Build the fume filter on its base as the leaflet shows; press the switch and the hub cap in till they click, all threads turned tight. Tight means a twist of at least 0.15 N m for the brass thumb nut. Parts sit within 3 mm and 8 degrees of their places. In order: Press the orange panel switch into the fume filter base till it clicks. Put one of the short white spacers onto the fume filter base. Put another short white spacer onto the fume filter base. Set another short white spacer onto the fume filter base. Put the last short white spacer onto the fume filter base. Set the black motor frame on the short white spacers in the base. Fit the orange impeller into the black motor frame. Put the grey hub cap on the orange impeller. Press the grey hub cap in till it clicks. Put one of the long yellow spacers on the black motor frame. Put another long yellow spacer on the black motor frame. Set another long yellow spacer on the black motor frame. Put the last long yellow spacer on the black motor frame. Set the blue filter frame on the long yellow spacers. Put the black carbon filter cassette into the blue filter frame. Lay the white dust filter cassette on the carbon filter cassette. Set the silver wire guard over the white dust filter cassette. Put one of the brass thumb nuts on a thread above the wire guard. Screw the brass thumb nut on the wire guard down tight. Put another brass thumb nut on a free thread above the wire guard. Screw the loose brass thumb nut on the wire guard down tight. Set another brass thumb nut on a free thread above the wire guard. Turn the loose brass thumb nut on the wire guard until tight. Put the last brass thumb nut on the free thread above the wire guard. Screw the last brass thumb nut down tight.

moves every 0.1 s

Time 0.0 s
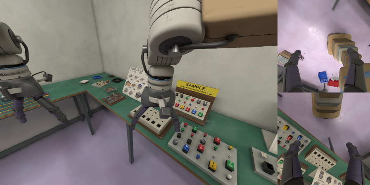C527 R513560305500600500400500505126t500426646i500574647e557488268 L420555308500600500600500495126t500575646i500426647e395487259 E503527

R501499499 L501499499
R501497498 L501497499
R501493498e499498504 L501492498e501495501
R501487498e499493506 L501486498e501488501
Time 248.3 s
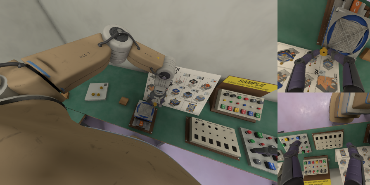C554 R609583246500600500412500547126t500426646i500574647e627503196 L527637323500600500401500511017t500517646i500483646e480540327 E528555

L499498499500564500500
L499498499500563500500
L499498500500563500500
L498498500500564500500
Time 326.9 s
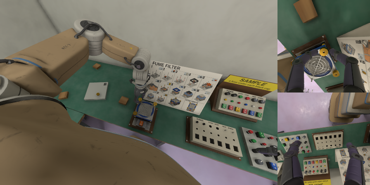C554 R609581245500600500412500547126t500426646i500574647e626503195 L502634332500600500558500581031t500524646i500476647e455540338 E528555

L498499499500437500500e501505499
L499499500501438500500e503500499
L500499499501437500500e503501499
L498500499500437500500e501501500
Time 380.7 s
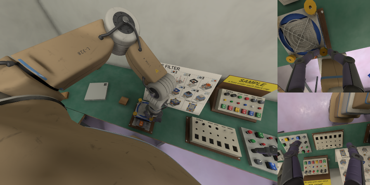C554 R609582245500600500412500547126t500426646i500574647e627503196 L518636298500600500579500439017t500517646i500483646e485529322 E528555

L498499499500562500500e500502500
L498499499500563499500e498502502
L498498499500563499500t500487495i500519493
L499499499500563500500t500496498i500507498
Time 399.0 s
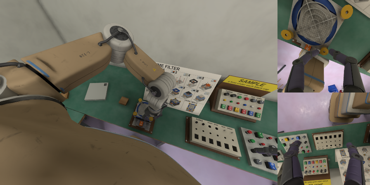C554 R609583246500600500412500547126t500426646i500574647e627503196 L518636298500600500598500518027t500523645i500479646e481539326 E528555

Lt500501501i500498501
L500499499t500501501i500498501
hold
Lt500501500
Li500499500
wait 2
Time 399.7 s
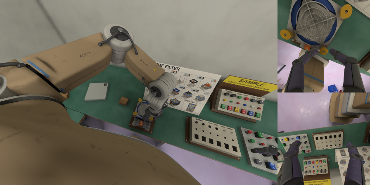C554 R609583246500600500412500547126t500426646i500574647e627503196 L518636298500600500598500518031t500524646i500477646e481539326 E528555

L498494500
L496486501t500506500i500494500
L490476504t500514500i500486500
L483468507t500513500i500487500e485473509
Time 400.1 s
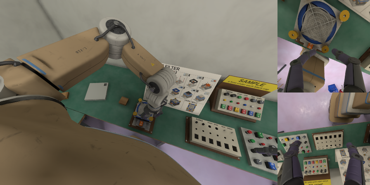C554 R609583246500600500412500547126t500426646i500574647e627503196 L516629299501600500598499518049t500534646i500468647e479535327 E528555

L474461512
L466459515
L463461516e461465513
L464466516e462464508
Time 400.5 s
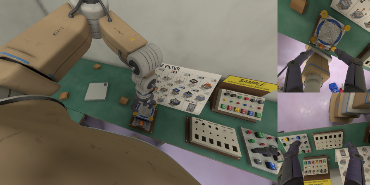C554 R609583246500600500412500547126t500426646i500574647e627503196 L505615305501600500598499518059t500538646i500463646e466521333 E528555

L470473513e468473504
L476478510e472481503
L484486506
L490491504
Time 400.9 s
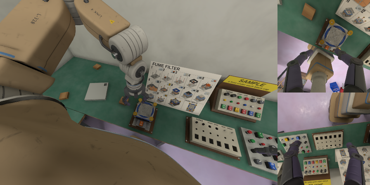C554 R609583246500600500412500547126t500426646i500574647e627504196 L495606309501600500598499518059t500538646i500463646e455512335 E528555

hold
L497498500
hold
hold
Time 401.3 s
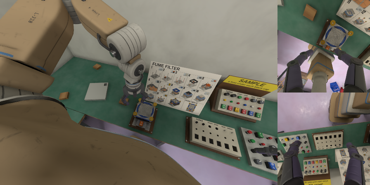C554 R609583246500600500412500547126t500426646i500574647e627504196 L494605310500600500598500518059t500538646i500463646e453511335 E528555

hold
hold
hold
hold
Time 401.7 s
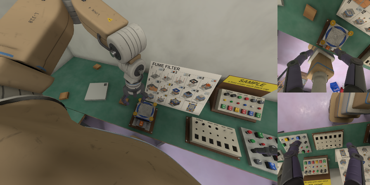C554 R609583246500600500412500547126t500426646i500574647e627504196 L494605310500600500598500518059t500538646i500463646e453511335 E528555

done
